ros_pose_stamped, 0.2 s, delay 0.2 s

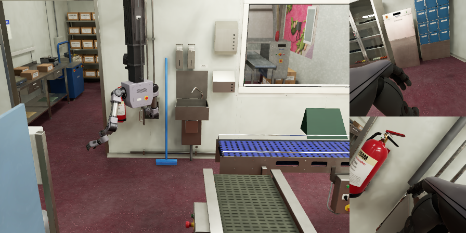R 560 -390 911, 40 -21 -89, 79 -41 45, 96, tips 16 -12 123, 26 106 124, 5 106 125, -11 40 66, -27 38 59. L 280 451 642, 52 8 -85, -33 -90 -29, 46, tips 15 -16 124, 23 -77 125, 5 -77 126, -14 -78 121, -35 -78 109. Base. Camera -2803 1688 2116, 74 -58 -33, -62 -79 0
right_pose: {position: {x: 0.5603, y: -0.3901, z: 0.9110}, orientation: {x: 0.832, y: 0.504, z: 0.119, w: 0.198}}
right_gripper: {position: 0.0960}
right_thumb: {thumb_x: 0.0159, thumb_y: -0.0120, thumb_z: 0.1231}
right_index: {index_x: 0.0260, index_y: 0.1058, index_z: 0.1243}
right_middle: {middle_x: 0.0050, middle_y: 0.1063, middle_z: 0.1253}
right_ring: {ring_x: -0.0113, ring_y: 0.0399, ring_z: 0.0658}
right_little: {little_x: -0.0271, little_y: 0.0378, little_z: 0.0591}
left_pose: {position: {x: 0.2802, y: 0.4507, z: 0.6418}, orientation: {x: -0.941, y: 0.203, z: -0.255, w: 0.097}}
left_gripper: {position: 0.0460}
left_thumb: {thumb_x: 0.0147, thumb_y: -0.0164, thumb_z: 0.1243}
left_index: {index_x: 0.0232, index_y: -0.0774, index_z: 0.1254}
left_middle: {middle_x: 0.0050, middle_y: -0.0775, middle_z: 0.1255}
left_ring: {ring_x: -0.0135, ring_y: -0.0778, ring_z: 0.1214}
left_little: {little_x: -0.0345, little_y: -0.0778, little_z: 0.1094}
base: {forward: 0.0000, left: 0.0000, turn_left: 0.000}

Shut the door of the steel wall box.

right_pose: {position: {x: 0.5368, y: -0.4681, z: 0.9116}, orientation: {x: 0.836, y: 0.498, z: 0.114, w: 0.200}}
right_thumb: {thumb_x: 0.0141, thumb_y: -0.0128, thumb_z: 0.1222}
right_index: {index_x: 0.0257, index_y: 0.1060, index_z: 0.1243}
right_middle: {middle_x: 0.0050, middle_y: 0.1063, middle_z: 0.1257}
right_ring: {ring_x: -0.0115, ring_y: 0.0406, ring_z: 0.0656}
right_little: {little_x: -0.0272, little_y: 0.0379, little_z: 0.0590}
left_pose: {position: {x: 0.2803, y: 0.4502, z: 0.6417}, orientation: {x: -0.941, y: 0.203, z: -0.255, w: 0.097}}
left_gripper: {position: 0.0462}
left_thumb: {thumb_x: 0.0146, thumb_y: -0.0167, thumb_z: 0.1242}
left_index: {index_x: 0.0234, index_y: -0.0777, index_z: 0.1252}
left_middle: {middle_x: 0.0050, middle_y: -0.0769, middle_z: 0.1254}
left_ring: {ring_x: -0.0138, ring_y: -0.0777, ring_z: 0.1213}
left_little: {little_x: -0.0345, little_y: -0.0780, little_z: 0.1094}
